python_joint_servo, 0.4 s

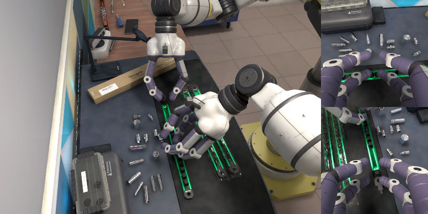R joints 56 -2 -49 78 -118 88 -124, 715 215 60, -3 54 -84, 100 5 0, 26, tips 29 -26 235, 29 25 235, -29 26 234, -29 -26 234. L joints 66 69 -78 134 -145 78 -11, 677 450 66, 66 12 -75, 17 -99 0, 18, tips 29 22 234, 29 -22 235, -29 -21 234, -29 21 234. Torso joints 560. Camera 664 918 784, 7 -66 -75, -100 -8 -2
right.servo_j([0.979, -0.030, -0.852, 1.364, -2.057, 1.543, -2.157])
right.gripper.move(0.026)
right.move_thumb(0.029, -0.026, 0.235)
right.move_index(0.029, 0.025, 0.235)
right.move_middle(-0.029, 0.026, 0.234)
right.move_ring(-0.029, -0.026, 0.234)
left.servo_j([1.144, 1.205, -1.369, 2.336, -2.532, 1.359, -0.187])
left.gripper.move(0.018)
left.move_thumb(0.029, 0.022, 0.234)
left.move_index(0.029, -0.022, 0.235)
left.move_middle(-0.029, -0.021, 0.234)
left.move_ring(-0.029, 0.021, 0.234)
torso.move(0.560)

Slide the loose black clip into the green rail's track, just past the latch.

right.servo_j([0.966, -0.023, -0.859, 1.393, -2.055, 1.546, -2.139])
right.move_thumb(0.029, -0.025, 0.235)
right.move_index(0.029, 0.026, 0.235)
right.move_ring(-0.029, -0.025, 0.235)
left.servo_j([1.130, 1.204, -1.378, 2.331, -2.551, 1.346, -0.175])
left.move_middle(-0.029, -0.034, 0.239)
left.move_ring(-0.029, 0.035, 0.239)
